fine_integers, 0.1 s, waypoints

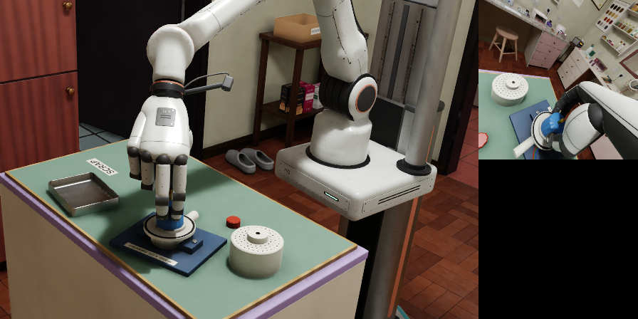R 665 126 103, 1 -1 -100, 60 80 -1, 44, tips 22 33 176, 34 98 178, 9 99 178, -15 61 79, -31 60 72. Base. Camera 1233 981 671, -59 -69 -42, -78 62 8
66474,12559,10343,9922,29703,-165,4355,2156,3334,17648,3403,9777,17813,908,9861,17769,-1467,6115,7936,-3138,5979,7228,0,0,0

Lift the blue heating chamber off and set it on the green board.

66493,12536,10733,6241,30853,-48,2894,2341,6031,16891,3187,8319,17499,871,8662,17321,-1502,6166,7897,-3029,5874,7287,-45,-1,0
